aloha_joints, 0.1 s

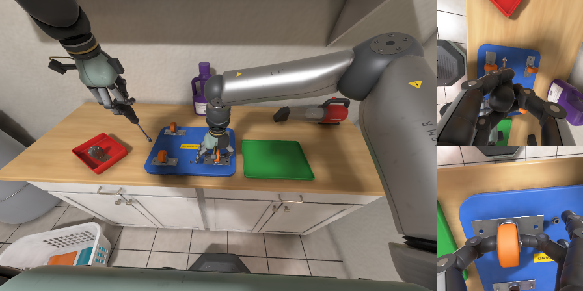R joints 112 7 -111 95 -68 18 89, 508 28 64, 3 4 -100, 1 100 4, 23, tips 0 -23 128, 23 78 145, 0 18 130, -23 77 145. L joints 160 41 -136 109 -75 33 -32, 517 305 309, 25 5 -97, 96 6 26, 24, tips 0 10 144, 23 -3 147, 0 -31 146, -23 11 140. Torso joints 697. Base. Camera 134 4 543, 68 2 -74, 4 -100 0
[2.786, 0.714, -2.382, 1.896, -1.318, 0.578, -0.551, 0.19, 0.000, 0.010, 0.144, 0.023, -0.003, 0.147, 0.000, -0.031, 0.146, -0.023, 0.011, 0.140, 1.947, 0.114, -1.933, 1.651, -1.180, 0.319, 1.550, 0.18, 0.000, -0.023, 0.128, 0.023, 0.078, 0.145, 0.000, 0.018, 0.130, -0.023, 0.077, 0.145, 0.697, 0.000, 0.000, 0.000]

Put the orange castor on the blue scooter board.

[2.786, 0.714, -2.382, 1.895, -1.318, 0.578, -0.552, 0.07, 0.000, -0.004, 0.138, 0.023, -0.004, 0.147, 0.000, -0.007, 0.138, -0.023, 0.011, 0.140, 1.935, 0.113, -1.938, 1.652, -1.175, 0.308, 1.551, 0.06, 0.000, -0.011, 0.122, 0.023, 0.078, 0.145, 0.000, -0.002, 0.120, -0.023, 0.077, 0.145, 0.697, 0.000, 0.000, 0.000]
